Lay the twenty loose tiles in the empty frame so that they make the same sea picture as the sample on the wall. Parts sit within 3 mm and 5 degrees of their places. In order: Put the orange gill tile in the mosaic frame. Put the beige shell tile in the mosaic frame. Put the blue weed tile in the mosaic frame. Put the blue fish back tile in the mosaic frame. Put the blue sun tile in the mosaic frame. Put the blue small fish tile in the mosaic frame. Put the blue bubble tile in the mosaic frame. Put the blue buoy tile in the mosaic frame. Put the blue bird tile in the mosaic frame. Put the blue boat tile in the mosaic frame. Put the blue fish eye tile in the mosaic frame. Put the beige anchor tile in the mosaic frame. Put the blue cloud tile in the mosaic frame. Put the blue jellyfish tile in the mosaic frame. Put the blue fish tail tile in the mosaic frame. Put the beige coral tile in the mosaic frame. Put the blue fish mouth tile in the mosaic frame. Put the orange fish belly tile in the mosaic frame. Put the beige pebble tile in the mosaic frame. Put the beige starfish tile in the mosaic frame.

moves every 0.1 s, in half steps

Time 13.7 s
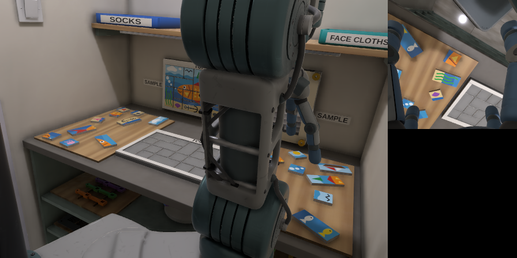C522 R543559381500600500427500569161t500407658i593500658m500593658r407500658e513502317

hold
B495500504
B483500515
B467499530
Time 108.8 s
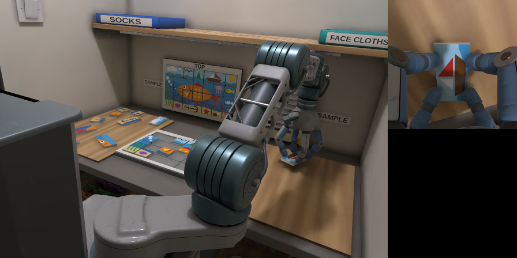C522 R588602459500600500502500600056t500462656i537500656m500537656r463500657e548524401

R388486522498412501500
R386492523500412500500e451480490
R388496522500412503500
R386496520500412503500
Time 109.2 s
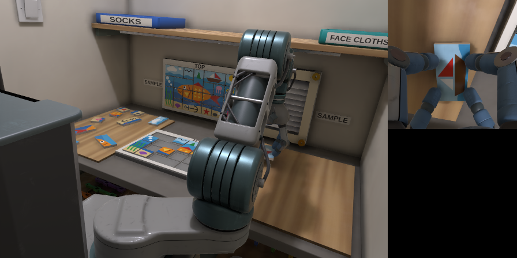C522 R564601463500600500442500581056t500462656i537500656m500537656r463500657e538519399

R386498523498410501500
R386500523500410500500
R388502522500412500500
R392504521500412500500
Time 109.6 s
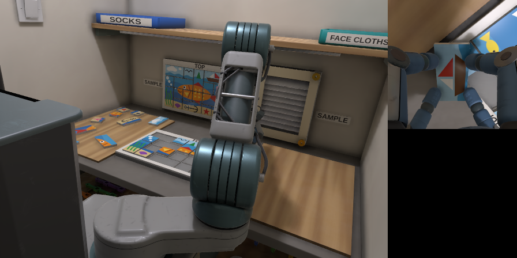C522 R540601468501600500404501529056t500462656i537500656m500537656r463500657e528515400

R398506519498414501500
R414506516498422501500
R436506512501434502500e478506507
R462506507501456502500
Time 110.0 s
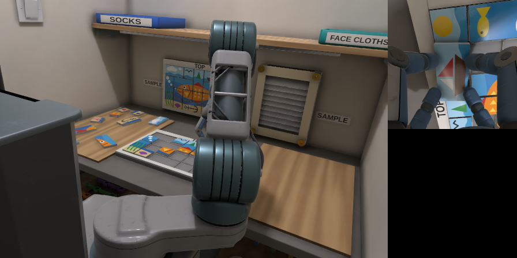C522 R524603471500600500403500477056t500462656i537500656m500537656r463500657e521515402

R484504502500476500500
R494500502
hold
hold
hold
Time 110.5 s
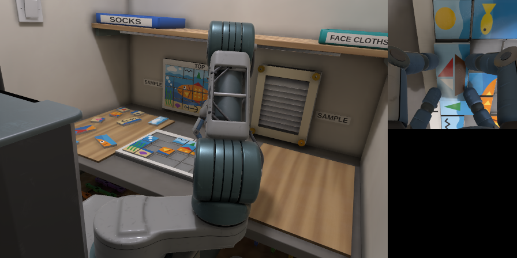C522 R522603471500600500404500471056t500462656i537500656m500537656r463500657e520516402

hold
R500506500
R499510498
R499512498
R499512498t500513496r521500492
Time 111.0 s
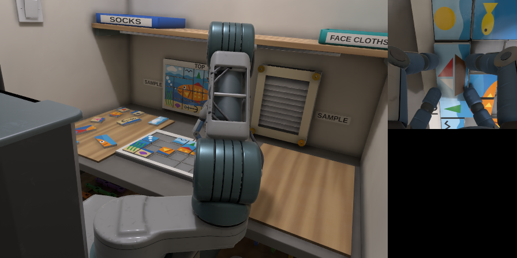C522 R522604471500600500404500471056t500462656i537500656m500537656r463500657e520516403

R500510500t500508497i485500495m500486495r515500495
R500506500t500499500i499500499m500499499r501500499
R500500500t500492501i509500501m500508501r492500501
R500496500t500491501i510500501m500510501r490500501
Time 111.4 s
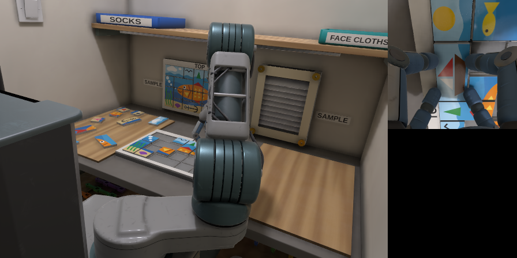C522 R522606471500600500404500471058t500461656i537500656m500537656r462500657e520516403

Rt500492501i510500501m500512501r490500501
Rt500497501i505500501m500506501r495500501
Rm500502500r499500500
Rm500499500
Rm500499500
R500498500t500503499i497500499m500497499r504500499
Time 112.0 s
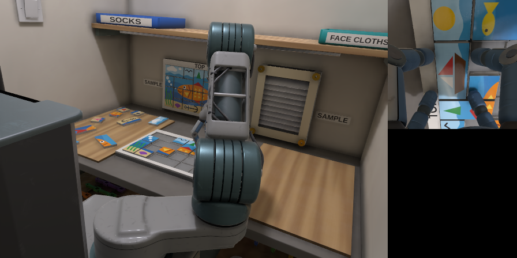C522 R522605471500600500404500471075t500453658i547500658m500547657r453500658e520516403

R500496500t500507498i490500498m500491498r510500498
R500490497500502500500t500503499i496500499m500497499r504500499
R500482490500508500500t500506499i490500498m500490499r509500498
R501480472500524500500t500497501i504500501m500503501r496500501
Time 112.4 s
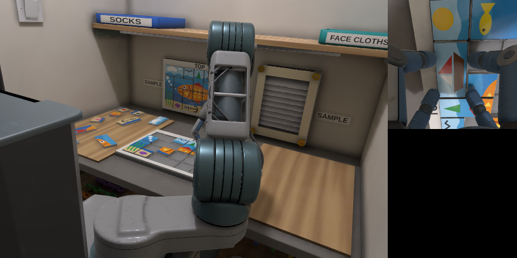C522 R522603470500600500404500473064t500458656i541500656m500541656r460500656e520515402

R503482445500548500500i504500501
R504482418500570500500t500496501
R503472396500584500500m500503501
R503462394500586500500
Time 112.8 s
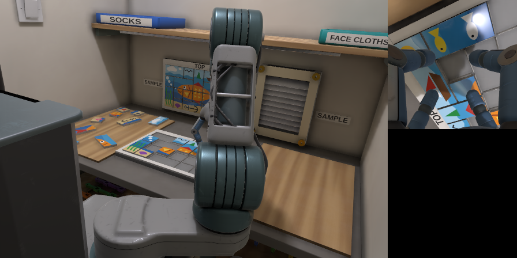C522 R523599455501600500402501518070t500456657i544500657m500544657r456500657e520509387

R502456405498578501500
R501464430498560501500
R501476459498536501500
R501488482498516501500
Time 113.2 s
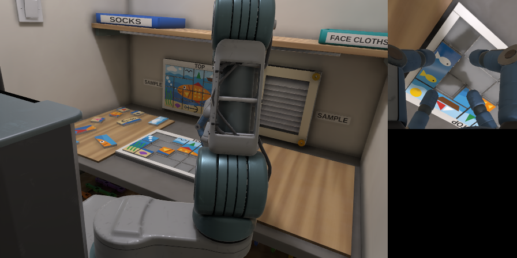C522 R523592439501600501419500559071t500455657i544500657m500545657r456500657e520503371

hold
hold
hold
hold
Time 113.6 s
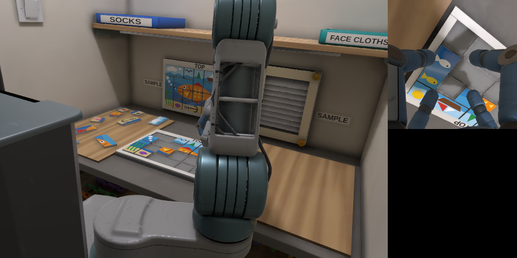C522 R523591439500600500420500560071t500455657i544500657m500545657r456500657e520503370

B498500495
B495500487
B492500477
B489500469
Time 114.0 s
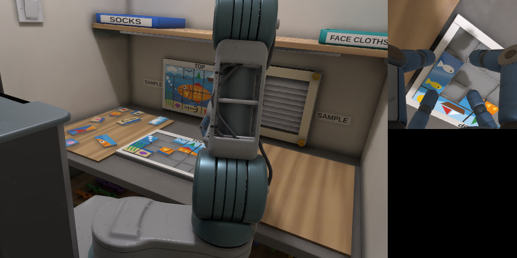C522 R526591435500600500422500563071t500455657i544500657m500545658r456500657e520503367

B485500461
R500498497 B482501454
R500498497500502500500 B480501447
B478501441
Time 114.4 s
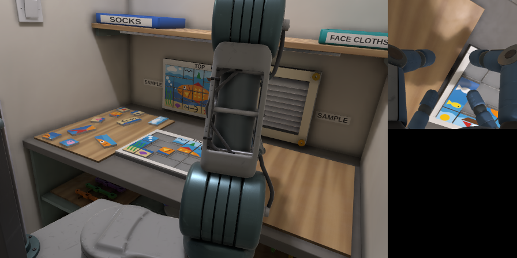C522 R536591419500600500433500574071t500455657i544500657m500545658r456500657e520503353

B476501436
B474502430
R502500499 B473502426
B472502424
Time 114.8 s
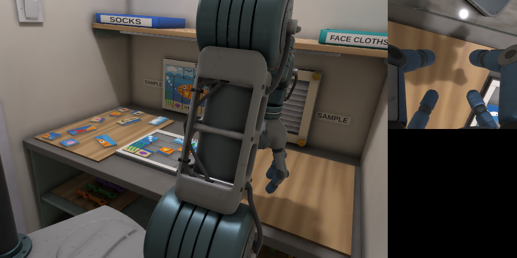C522 R545591394500600500451500587071t500455657i544500657m500545658r456500657e515503332

B472502423
B471502421
B471502421
B472502422
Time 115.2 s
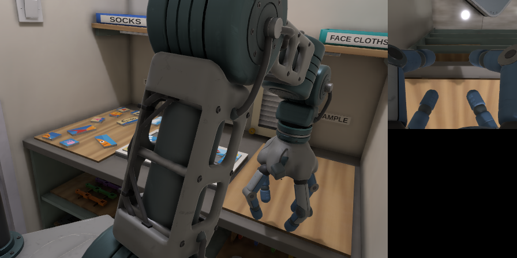C522 R549591364500600500473500596071t500455657i544500657m500545658r456500657e505503311

B473502425
B475502429
B476502435
B478502440
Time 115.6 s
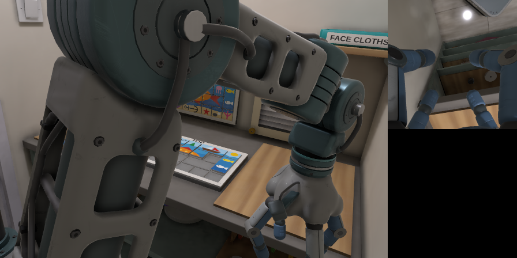C522 R546591336500600500495500600071t500455657i544500657m500545658r456500657e491503295

B481502447
R500500503 B484501454
B486501462
B489501469
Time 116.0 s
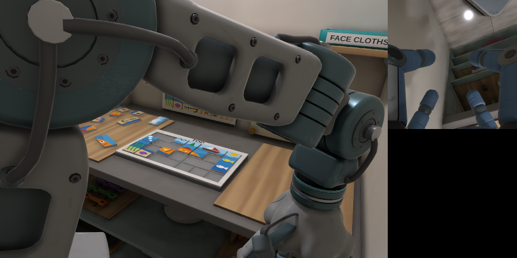C522 R540591319500600500509500600071t500455657i544500657m500545658r456500657e481503286

B492501477
B496501486
R500500503500498500500 B497501495
B492501501
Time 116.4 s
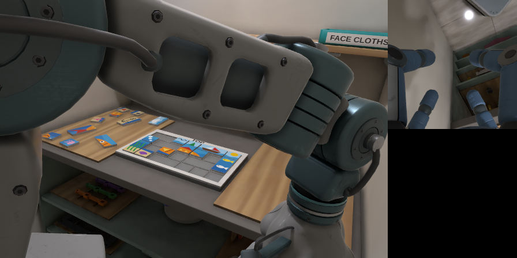C522 R538591315500600500513500599071t500455657i544500657m500545658r456500657e477503283

B480501506
B468501514
B458500523
B449499529
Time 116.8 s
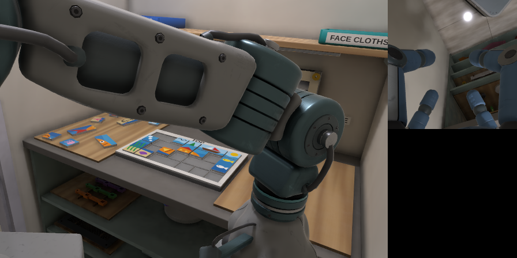C522 R525591316500600500511500599071t500455657i544500657m500545658r456500657e465503284

B442498531
B438498531
B436497531
B436497530
